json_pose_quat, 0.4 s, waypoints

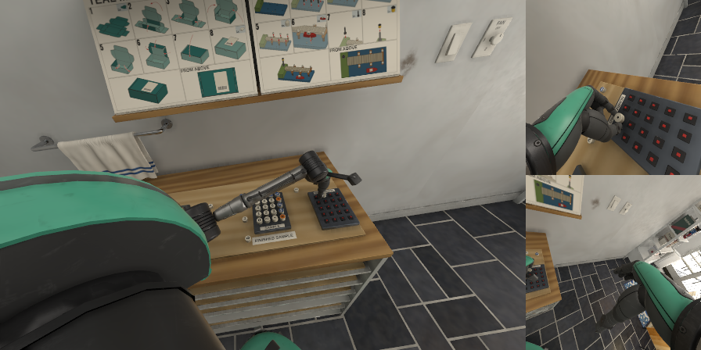R 482 -73 1281, 0 0 -100, 100 0 0, 96, tips 15 -12 123, 21 106 124, 4 106 125, -13 107 122, -28 104 102. L 573 243 795, 1 0 -100, -97 -23 -1, 6, tips 15 -31 124, 16 -60 126, 7 -45 63, -10 -43 56, -22 -42 51. Base. Head 43 34. Camera 129 60 1284, 51 56 -65, 67 -73 -10
{"right": {"position": [0.482, -0.073, 1.281], "rotation": [0.000, 0.707, 0.707, 0.001], "gripper": 0.096, "thumb": [0.015, -0.012, 0.123], "index": [0.021, 0.106, 0.124], "middle": [0.004, 0.106, 0.125], "ring": [-0.013, 0.107, 0.122], "little": [-0.028, 0.104, 0.102]}, "left": {"position": [0.573, 0.243, 0.795], "rotation": [0.002, -0.784, 0.621, -0.002], "gripper": 0.006, "thumb": [0.015, -0.031, 0.124], "index": [0.016, -0.060, 0.126], "middle": [0.007, -0.045, 0.063], "ring": [-0.010, -0.043, 0.056], "little": [-0.022, -0.042, 0.051]}, "base": [0.000, 0.000, 0.000], "head": [0.750, 0.601]}

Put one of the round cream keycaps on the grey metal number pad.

{"right": {"position": [0.482, -0.072, 1.281]}, "left": {"position": [0.569, 0.242, 0.809], "rotation": [-0.010, -0.784, 0.621, 0.008], "gripper": 0.013, "thumb": [0.015, -0.026, 0.124], "index": [0.015, -0.067, 0.126], "middle": [0.007, -0.044, 0.067], "ring": [-0.010, -0.043, 0.059], "little": [-0.022, -0.041, 0.052]}}
